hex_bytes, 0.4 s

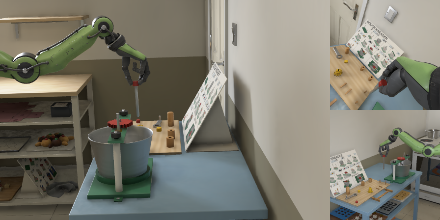R -112 304 1662, 0 100 0, 97 0 25, 15, tips 16 30 125, 24 61 126, 7 61 125, -10 43 56. Base. Camera 571, -1 24 97, 100 3 0

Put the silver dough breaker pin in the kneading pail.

5C871345F7FF801927FE5800800800800800800800800800800800800800800800
